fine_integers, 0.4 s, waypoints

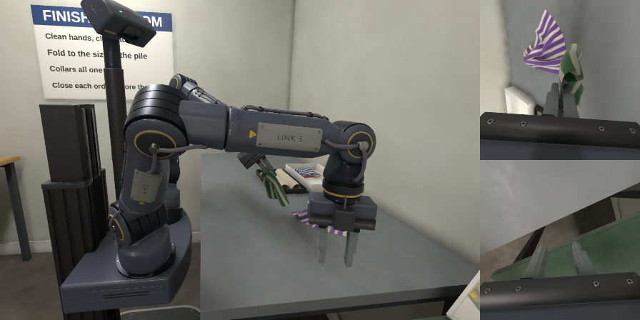R 469 -422 114, 0 0 -100, 94 -34 0, 38. L 451 -23 164, 62 0 -79, -79 0 -62, 4. Base. Camera 221 -826 401, 15 96 -22, 99 -15 1
46884,-42184,11361,-25718,-18042,31,3752,45122,-2262,16413,-18415,18362,-6336,397,0,0,0

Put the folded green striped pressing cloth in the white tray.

46874,-42177,11367,-25723,-18050,12,3752,45817,-1564,16562,-18418,18368,-6332,435,-21,5,-2
